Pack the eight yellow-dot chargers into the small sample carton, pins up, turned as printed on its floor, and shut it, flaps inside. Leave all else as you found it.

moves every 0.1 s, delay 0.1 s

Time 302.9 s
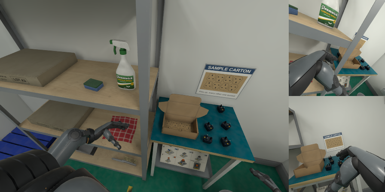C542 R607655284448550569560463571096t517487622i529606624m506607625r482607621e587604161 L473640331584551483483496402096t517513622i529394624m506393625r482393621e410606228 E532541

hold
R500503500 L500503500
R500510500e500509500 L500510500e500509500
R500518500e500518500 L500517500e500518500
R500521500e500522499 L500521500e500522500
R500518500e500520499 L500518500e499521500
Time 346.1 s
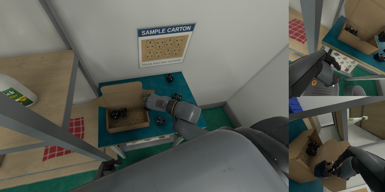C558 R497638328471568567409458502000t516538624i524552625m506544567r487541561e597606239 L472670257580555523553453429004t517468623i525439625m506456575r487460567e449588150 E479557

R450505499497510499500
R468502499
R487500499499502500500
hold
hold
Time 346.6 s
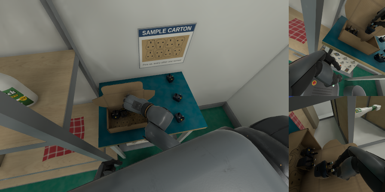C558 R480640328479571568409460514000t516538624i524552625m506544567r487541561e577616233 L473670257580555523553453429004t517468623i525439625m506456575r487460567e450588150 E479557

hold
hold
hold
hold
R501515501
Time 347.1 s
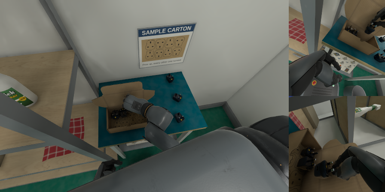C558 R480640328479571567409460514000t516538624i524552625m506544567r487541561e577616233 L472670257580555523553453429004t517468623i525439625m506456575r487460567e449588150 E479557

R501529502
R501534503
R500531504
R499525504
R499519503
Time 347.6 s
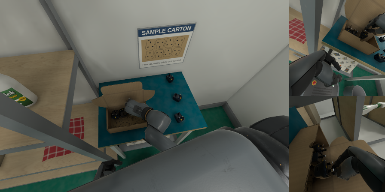C558 R480654329479571568409460514000t516538624i524552625m506544567r487541561e574617233 L472670257580555523553453429004t517468623i525439625m506456575r487460567e449588150 E479557

R500514502t503506498r500500499
R500509501
R500504501
R500501500
hold
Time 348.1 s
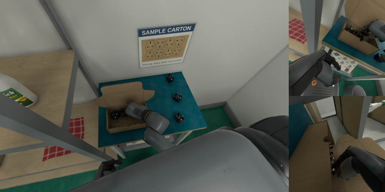C558 R480659330479571568409460514000t517538623i524552625m506544567r487541560e572618233 L472670257580555523553453429004t517468623i525439625m506456575r487460567e449588150 E479557

hold
Rt502505499i500495498
Rt501502500i500498500
Rt500499500i500501500
Rt500499500i500501500
Rt500498500i500502500
Rt500498500i500503500
Rt501494500i501507500m500500501r500500501
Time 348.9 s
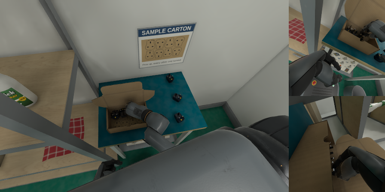C558 R480659330479571567409460514000t516536624i524554625m506544567r487541560e572618233 L472670257580555523553453429004t517468623i525439625m506456575r487460567e449588150 E479557

Ri501507500m500500504r500499504
Rm500500505r500499505
Ri500502500m500500505r500499505
Rt500499500m500500504
Rt500499500r500500502
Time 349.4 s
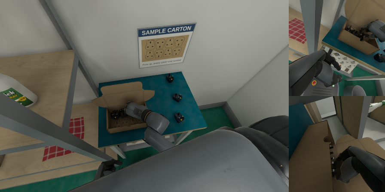C558 R480659330479571568409460514005t517531624i525561625m506544573r487540565e572618233 L472670257580555523553453429004t517468623i525439625m506456575r487460567e449588150 E479557

R500498500
R500494499
R500488498t500501500
R501480497
R504474496500498499500e513495502
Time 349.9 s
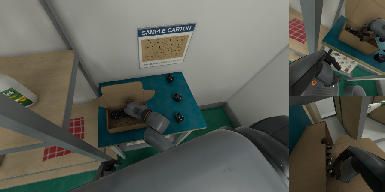C558 R480656329479571567409460514006t517531624i525561625m506544575r487540566e574617232 L472670257580555523553453429004t517468623i525439625m506456575r487460567e449588150 E479557

R519478495498491497500e543486521
R534484494495484494500e571471543
R542488495494481493500e578456556
R539490495494480493500e569444559
R534493494494480492500e556434560
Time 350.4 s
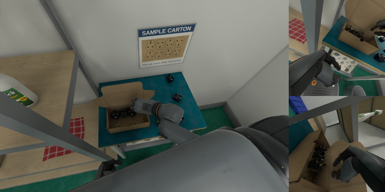C558 R494647326471577557405468495005t517531624i525561625m506544575r487540566e605600253 L472670257580555523553453429004t517468623i525439625m506456575r487460567e449588150 E479557

R530493494494481492500e542424562
R523496495494484494500e526428556
R516500497495488495500
R512502498496490496500
R512502499497491496500e496454537
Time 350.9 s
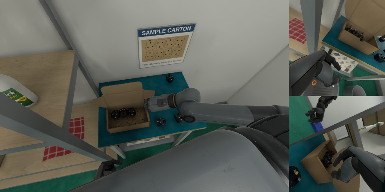C558 R507645323466585541407478470005t517531624i525561625m506544575r487540566e617566280 L472670257580555523553453429004t517468623i525439625m506456575r487460567e449588150 E479557

R512502500497491496500e493459531
R512502498497491495500e493470522
R512501497496489494500e496487510
R515504494493481492500e496506505
R517504492490472490500
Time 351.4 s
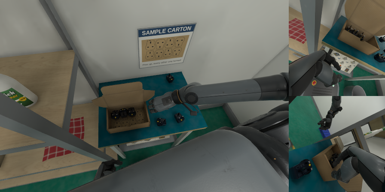C558 R514646322468590530413484454005t517531624i525561625m506544575r487540566e615555289 L472670257580555523553453429004t517468623i525439625m506456575r487460567e449588150 E479557

R514502489489469488500
R509497488489468487500
R503492486489469486500
R499489486491472487500
R498493490494482492500
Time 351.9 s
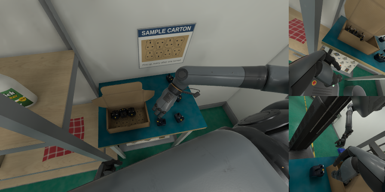C558 R519645314481598497447487416005t517531624i525561625m506544575r487540566e607565299 L472670257580555523553453429004t517468623i525439625m506456575r487460567e449588150 E479557

hold
hold
R501500500500500499500
R500500500
hold
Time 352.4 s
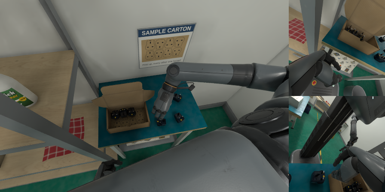C558 R519644312487599492456486411005t517531624i525561625m506544575r487540566e605567301 L472670257580555523553453429004t517468623i525439625m506456575r487460567e449588150 E479557

hold
hold
R501501500
R506510500500501500500
R511520500500502500500
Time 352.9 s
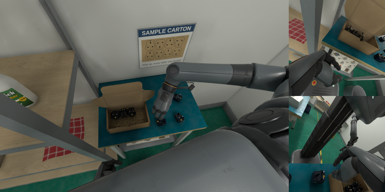C558 R520645312487599492456486411005t517531624i525561625m506544575r487540566e605568300 L472670257580555523553453429004t517468623i525439625m506456575r487460567e449588150 E479557

R514525500500503500500
R514525501500503500500
R509522501
R504517500
R501511500
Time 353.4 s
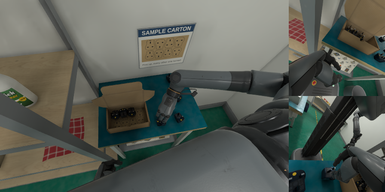C558 R525657312486599492452486413005t517531624i525561625m506544575r487540566e606572298 L472670257580555523553453429004t517468623i525439625m506456575r487460567e449588150 E479557

R500507500e498501502
hold
R500501500
hold
R500500500
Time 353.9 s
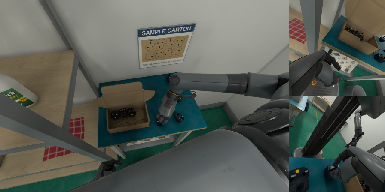C558 R526660312486599492452486413005t517531624i525561625m506544575r487540566e605572298 L472670257580555523553453429004t517468623i525439625m506456575r487460567e449588150 E479557

Rt500503500i500495500
R499501500t500505500i500493500
R498502500t500505500i500493499
R498502500t500505500i499492499
Rt500505500
Rt500501500i500499500
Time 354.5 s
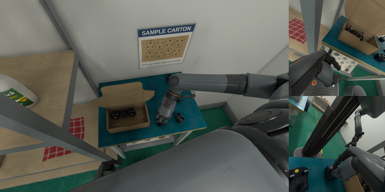C558 R525660312486599492452486413000t517536624i524554625m506544575r487540566e605573298 L472670257580555523553453429004t517468623i525439625m506456575r487460567e449588150 E479557

Rt501504499i500496498m500500499
Rt501505498i500495497m500500497r500500497
Rt501507498i500493498
R500497499m500500497r500500497
R499478499m500500497r500500497
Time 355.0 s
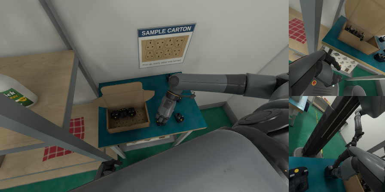C558 R525660312486599492452486413000t517538624i524553625m506544572r487540564e605573298 L472670257580555523553453429004t517468623i525439625m506456575r487460567e449588150 E479557

R496459500500501500500m500500497
R487450505501505500500
R476453512501511501500m500500497r500501498
R467468522501521502500
R464484528501529503500
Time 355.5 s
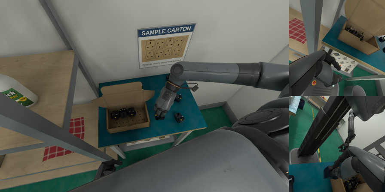C558 R518640316485599495442487419000t516538624i524552625m506544568r487541560e607563299 L472670257580555523553453429004t517468623i525439625m506456575r487460567e449588150 E479557

R467494524502534503500e501496500
R473499515502535503500
R480502506502531503500
R484503501502528503500
R485503498503526503500
